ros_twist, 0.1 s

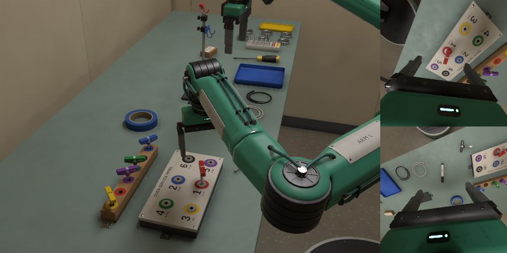R 578 25 326, 0 0 -100, 0 100 0, 110. L 533 340 156, -2 -6 -100, 83 56 -5, 110. Camera 207 1140 760, 36 -77 -53, -91 -42 0

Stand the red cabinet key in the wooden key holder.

right_twist: {linear: {x: 0.000, y: 0.000, z: 0.000}, angular: {x: 0.00, y: 0.00, z: 0.00}}
right_gripper: {position: 0.110}
left_twist: {linear: {x: 0.032, y: -0.004, z: -0.012}, angular: {x: 0.14, y: 0.00, z: -0.19}}
left_gripper: {position: 0.110}
